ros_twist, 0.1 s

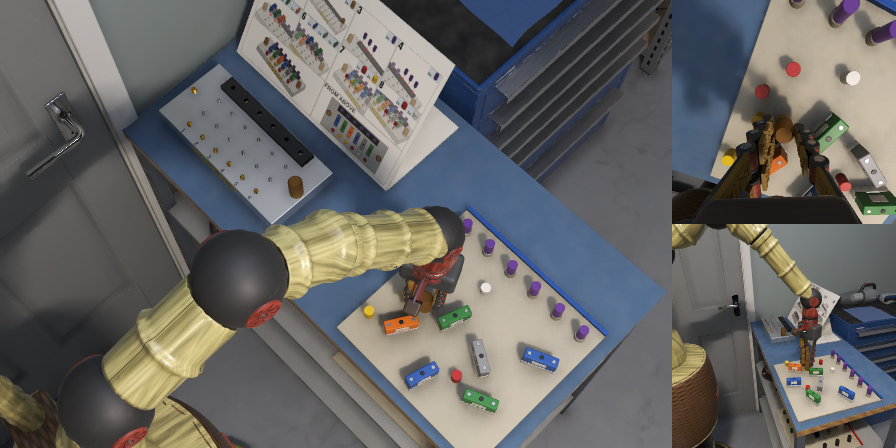R 608 -22 56, 0 0 -100, 52 -85 0, 25. Camera 185 -400 1658, 22 33 -92, 80 -60 -3

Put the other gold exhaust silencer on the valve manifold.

twist: {linear: {x: 0.001, y: 0.000, z: 0.110}, angular: {x: 0.00, y: 0.00, z: 0.00}}
gripper: {position: 0.000}
